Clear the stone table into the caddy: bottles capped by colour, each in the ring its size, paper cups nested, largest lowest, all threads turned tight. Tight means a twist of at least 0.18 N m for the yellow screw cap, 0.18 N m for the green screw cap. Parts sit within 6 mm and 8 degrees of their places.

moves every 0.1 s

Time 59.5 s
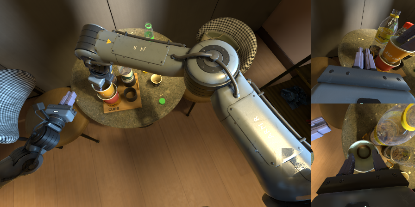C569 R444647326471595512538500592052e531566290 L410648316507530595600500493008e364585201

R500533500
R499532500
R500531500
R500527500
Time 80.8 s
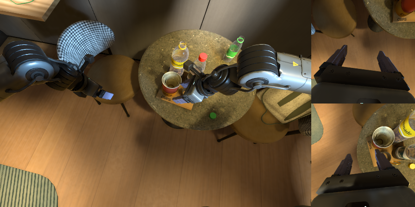C569 R528636311456587524548500588069e631568272 L446642317517595526582500443091e383569251

B500500549
B500500539
B500500528
B500500516
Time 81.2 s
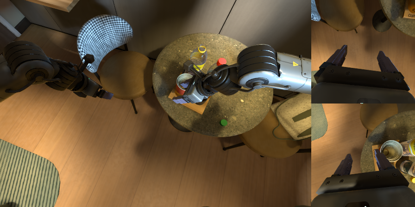C569 R528636311457587524548500588069e629568274 L446642317517595526582500443091e382569249

hold
hold
R507502502500501500500 B500500500
R515504505502503501500
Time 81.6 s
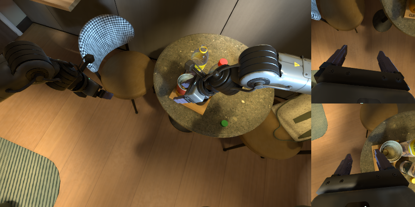C569 R530637312457587525549499587069e630568274 L446642317517595526582500443091e382569248

R527507510505509502500
R539510514508515503500
R550512516510519504500
R557514518511520504500
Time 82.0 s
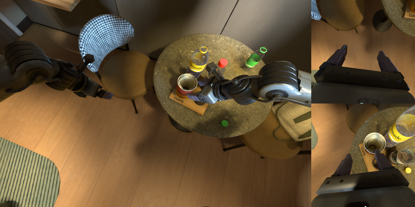C569 R549642318461580546568492573069e641572260 L446642317517595526582500443091e382569248

R561515518511520504500
R562514519511520504500
R561514520511519504500
R560515520510518504500
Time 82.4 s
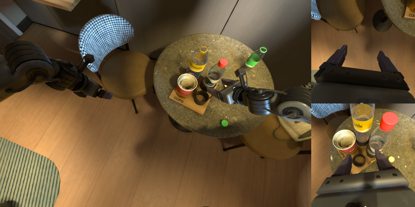C569 R576648327474569568587487547069e651573238 L446642317517595526582500443091e382569248

R560515521510517504500
R560515523510517504500
R559515525510518504500
R557515528511518504500
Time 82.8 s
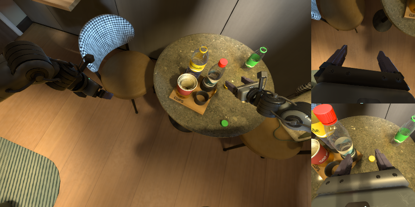C569 R603655337491557582597487520069e653573231 L446642317517595526582500443091e382569248

R554516531511518504500
R553516534511519504500
R551516538512521504500e489517534
R547516539512522504500
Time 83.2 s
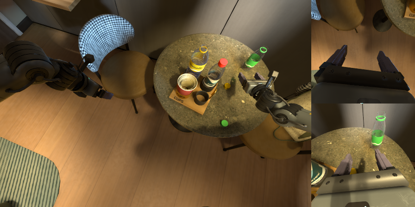C569 R627662352514542590599492488069e650579241 L446642317517595526582500443091e382569248

R539511538512521504500
R531512530510518504500
R520508521507512503500
R511505512504506502500
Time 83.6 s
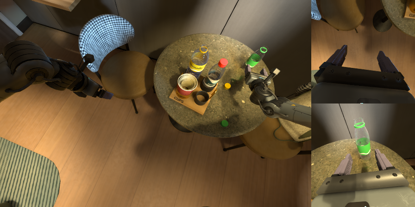C569 R640666363533531589594499466069e643587253 L446641317517595526582500443091e382569248

R503502506
R500501502500501500500
hold
hold
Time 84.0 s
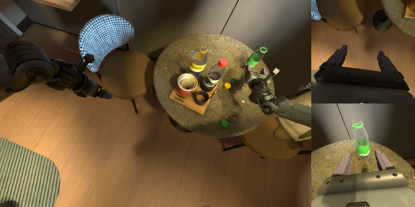C569 R641667364534531589593500465069e642588255 L446641317517595526582500443091e382569248

hold
R499500501
hold
R499500501
hold
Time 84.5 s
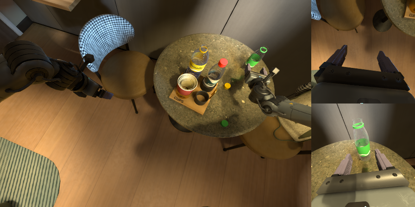C569 R641667364534531589594500465069e642588255 L446641317517595526582500443091e382569248

hold
hold
R501502504
R503503510500500501500
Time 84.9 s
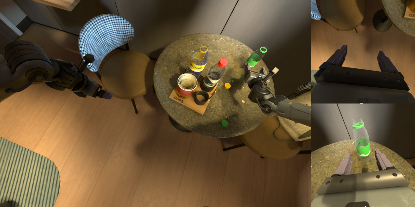C569 R641667365534531589594500465069e641588256 L446642317517595526582500443091e382569248

R506505517
R509507522
R509508524
R509508524
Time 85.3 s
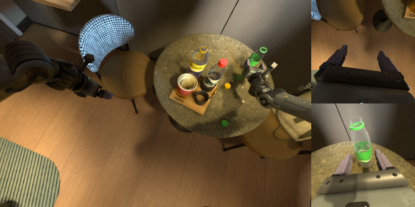C569 R645670375533531589594500465069e637592261 L446641317517595526582500443091e382569248

R509508523
R508508522500500500497
R507507519
R506505516
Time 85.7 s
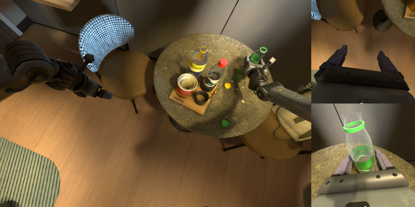C569 R648674384533531589594501465069e630597267 L446641317517595526582500443091e382569248

R504504510500501500496
R502502506
R501501502500500500497
hold
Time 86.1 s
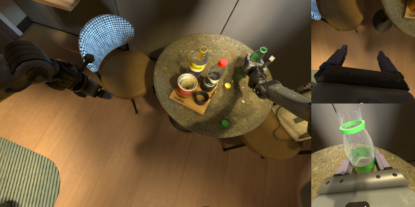C569 R649675387534531589593501464062e627600269 L446641317517595526582500443091e382569248

R500500500500500500497
hold
R500500500500500500497
R500500500
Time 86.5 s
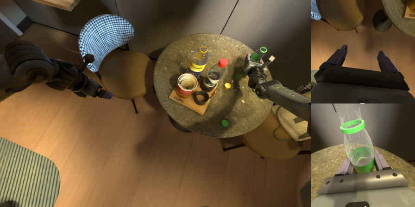C569 R649675387534531589593501464058e627600269 L446641317517595526582500443091e382569248

hold
R500500500500500500497
hold
R501500500
hold
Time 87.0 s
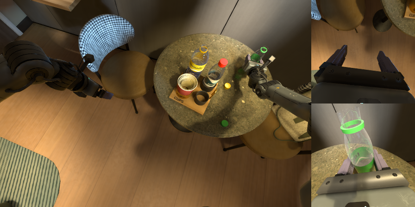C569 R649675387534531589593501464056e627600269 L446641317517595526582500443091e382569248

hold
hold
R500496500
R499491499
R498487496500499500500
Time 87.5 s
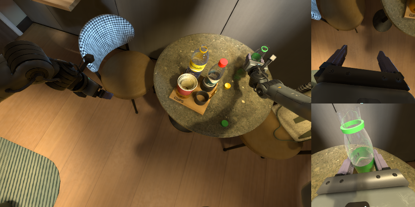C569 R649672386533531589594501465056e628598269 L446641317517595526582500443091e382569248

R494485490500497500500
R483481476500493500500
R472479461500490500500
R466479453500490500500e529473466
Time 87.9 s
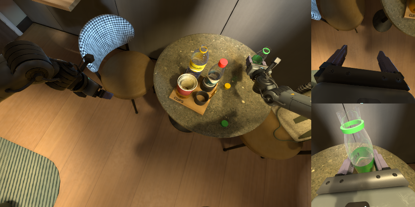C569 R640664374524531592597500475056e639589259 L446642317518595526582500443091e382569248

R462479452500491500500
R459478455500491500500
R457478456500491500500
R457478458500492500500
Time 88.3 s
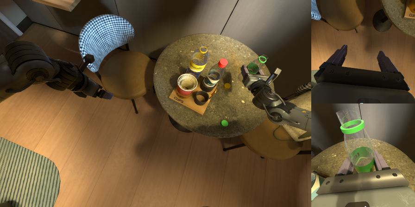C569 R622654354512532594599500487056e648581245 L446642317517595526582500443091e382569248

R455478460501492500500
R452477462501492500500
R450478464500492500500
R447479468500491500500
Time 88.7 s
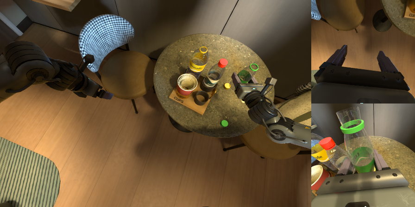C569 R603645339502532595600500498056e651577236 L446642317517595526582500443091e382569248

R445481473500490500500
R443488480500489500500
R445496487500488501500
R453507495501488501500e491512524
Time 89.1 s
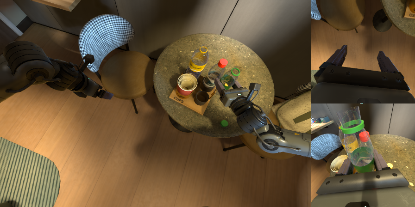C569 R576640329484532594599501516056e650580239 L446642317517595526582500443091e382569248

R464518501501490500500
R475527504500492500500
R484534503499495500500
R492528501500498500500
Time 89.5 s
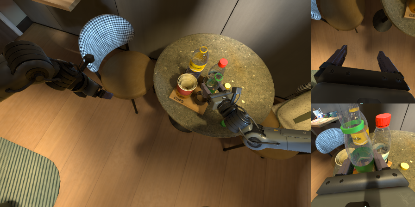C569 R566652330475531592597501526056e644586250 L446642317517595526582500443091e382569248

R496519500
R499509500
hold
hold
R500500499
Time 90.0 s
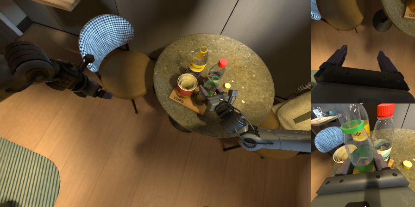C569 R566656330475531592597501526056e642590253 L446642317517595526582500443091e382569248

R500501500
R500503500
R499506500
R499510499500499499500
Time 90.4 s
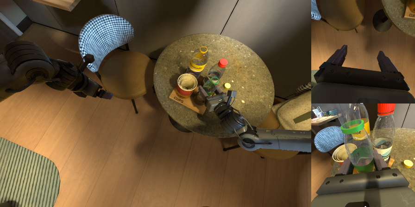C569 R565658330475531592596500526056e642590254 L446642317517595526582500443091e382569248

R499514499
R500515500
R500516500
R500516500e492508508
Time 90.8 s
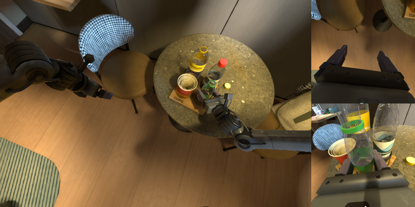C569 R565665330475531592596500527056e640594255 L446642317517595526582500443091e382569248

R500516500
R500515500
R500514500
R500510500
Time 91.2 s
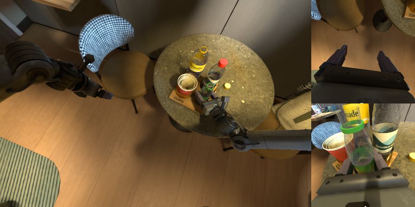C569 R565671330475531591596500527056e637598258 L446642317517595526582500443091e382569248

R500506500
hold
hold
R500501500500500500513
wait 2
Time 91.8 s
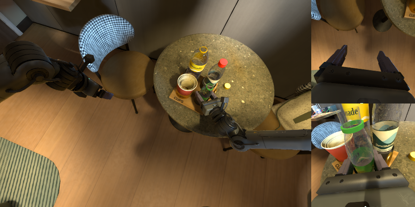C569 R565672330474531592596500527056e636599258 L446642317517595526582500443091e382569248

hold
hold
hold
R501500499
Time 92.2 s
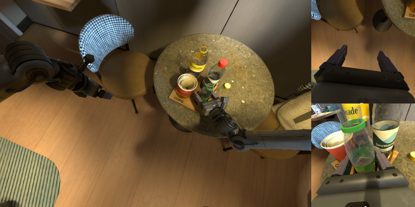C569 R565672330474531592596500527069e636599258 L446642317517595526582500443091e382569248

R501499496
R502497492
R504494485
R507492477499500500497
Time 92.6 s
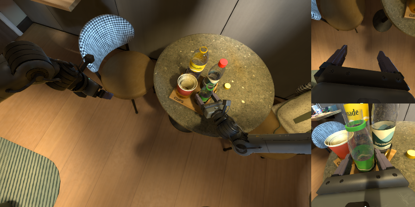C569 R566670325474531591596500527069e638598256 L446642317517595526582500443091e382569248

R509491470498499498496
R511492468495497496500e519484474
R516495475489494492500e526467465
R521501485483490488500
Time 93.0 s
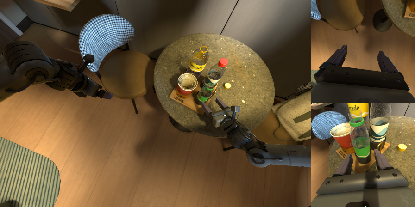C569 R572667313472545585594495533065e646589245 L446642317517595526582500443091e382569248

R525505498482489488497
R528509507482490488500
R532512514482490488497
R536513522482490488500
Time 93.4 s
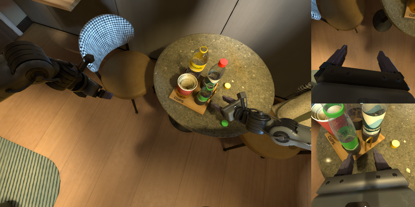C569 R585672317471570565586489550059e652576233 L446642317517595526582500443091e382569248

R540514529481489486497
R540512537479489485500
R538509543477488484500
R531506544477488484500
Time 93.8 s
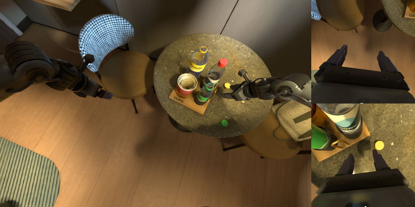C569 R603676334480592535573490567056e647577247 L446642317517595526582500443091e382569248

R524502541477488484500e457501574
R516501532479488485500e450497571
R511500523482490487500
R507503511487493490500
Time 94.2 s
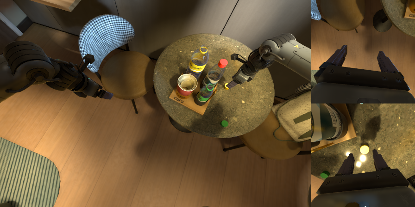C569 R609677346496600504561499579056e628578275 L446642317517595526582500443091e382569248

R503503504493495493500
R502503501
R501502500499499499500
hold
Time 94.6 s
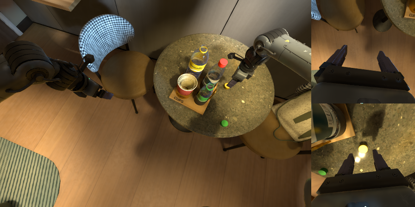C569 R610677347500600500558500581056e621578281 L446642317517595526582500443091e382569248

hold
R500505500 L507500503502500498500
R500511501 L517501506505501496500
R501519501500500499500 L532503510508502494500
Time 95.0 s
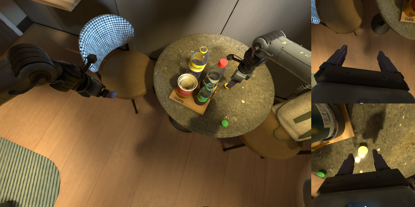C569 R610681347500600500558500581056e621579282 L451642319521593530582500442091e382570248

R500523500 L545503515510503492500
R501522500 L557503520512503490500
R501519501500500500460 L564503522513503489500
R500513501500500500460 L566503522512503489500e523519520
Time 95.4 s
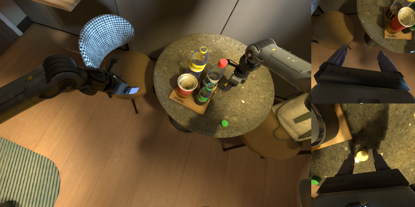C569 R610690347501600499558500581056e617584283 L477644328536582544579498438091e389578255

R499507500500500500460 L565502521512502490500e525519520
R500503500 L566502521512502490500e529521520
R501501500500500500460 L566502521512503490500
R501500500500500500490 L566501520512503490500
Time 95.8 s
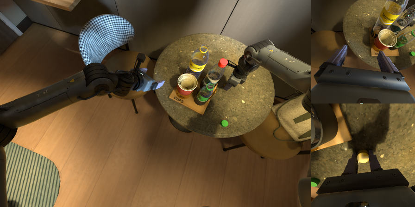C569 R610691347501600499558500581034e616585284 L506644337549567556576498435091e402586264

R500500499500500500490 L566501520512503490500
R500500499500500500490 L566500520513503490500
L564500520514503489500
L558500519513503489500
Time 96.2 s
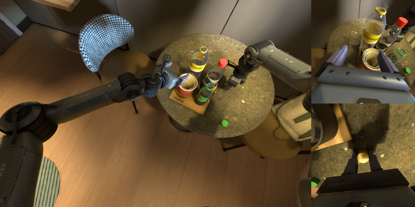C569 R610691347501600499558500581034e616585283 L534644345561547564573499431091e420597270

L549500517512502490500
L534500513510502492500
L520500509508501494500
L508501505
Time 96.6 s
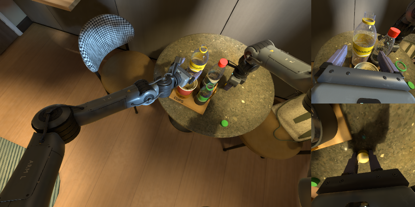C569 R610691347501600499558500581034e616585284 L547644350567531568571500430091e434604271

hold
L500500501
hold
hold
L504501503
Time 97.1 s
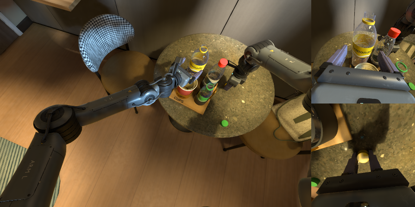C569 R610691347501600499558500581034e616585284 L548645351567531568571500430091e435604271

L508503507500501500500
L513505511
L517507516
L519508518
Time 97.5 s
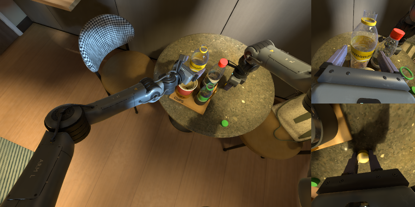C569 R610691347501600499558500581034e616585284 L553647356567531567571500429091e443605271

L518508518501500500497
L515507516
L512506513
L508504508
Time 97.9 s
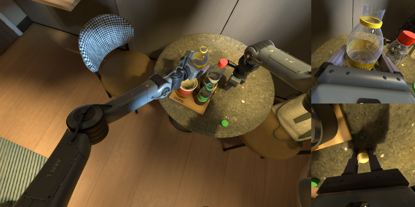C569 R610691347501600499558500581034e616585284 L560650363568530567570501429088e457605271

L505503505499500500497
hold
L500500500500499500497
L499500500
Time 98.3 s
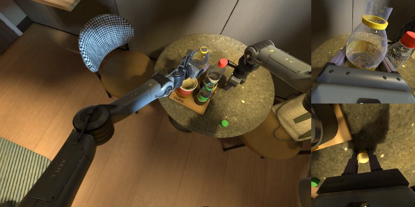C569 R610691347501600499558500581034e616585284 L562650364567531567570500429083e460605270

L500500500500500500497
hold
hold
R500496500 L500500500500500500497
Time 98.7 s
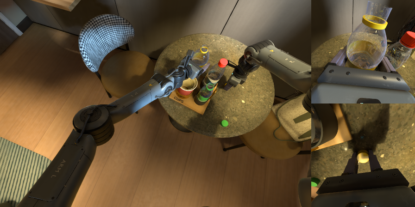C569 R610691347501600499558500581034e616585284 L562651364567531567571500429080e460605270

R500490500
R500476501
R498462500500499500500 L500500500500500500497
R496449499501496500500
